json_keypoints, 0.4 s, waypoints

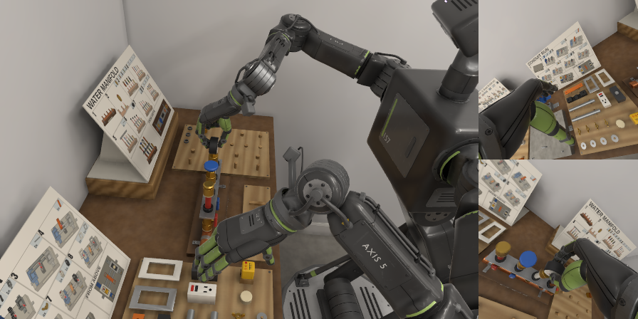R 548 -110 1059, -1 -1 -100, 99 -15 -1, 17, tips 15 29 124, 24 61 125, 6 61 126, -10 42 56, -22 41 51. L 519 299 1113, 0 0 -100, -100 0 0, 96, tips 15 12 123, 21 -106 124, 4 -106 125, -13 -107 122, -28 -104 102. Base. Camera 584 650 1635, -11 -76 -64, -99 8 8
{"right": {"points": [549.2, -108.6, 1178.9, 529.7, -106.8, 1059.1, 566.3, -112.5, 1058.8], "thumb": [15.5, 29.3, 124.1], "index": [24.0, 61.5, 125.3], "middle": [6.4, 61.3, 125.6], "ring": [-9.6, 42.1, 56.4], "little": [-21.6, 41.0, 51.1]}, "left": {"points": [519.3, 299.3, 1232.5, 461.0, 299.3, 1112.6, 577.0, 299.3, 1112.4], "thumb": [15.0, 12.0, 123.1], "index": [21.1, -105.6, 124.2], "middle": [4.0, -106.2, 125.3], "ring": [-12.6, -106.9, 121.5], "little": [-28.1, -104.4, 102.2]}, "base": [0.0, 0.0, 0.000]}

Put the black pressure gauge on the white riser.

{"right": {"points": [549.3, -108.3, 1169.1, 537.2, -107.7, 1049.2, 559.1, -111.1, 1049.0], "thumb": [16.4, 45.7, 119.2], "index": [22.9, 54.6, 123.0], "middle": [5.4, 53.4, 122.0], "ring": [-9.8, 41.5, 56.9], "little": [-21.3, 41.1, 51.1]}, "left": {"points": [519.1, 299.0, 1232.6, 461.0, 299.0, 1112.7, 577.0, 299.0, 1112.5]}}
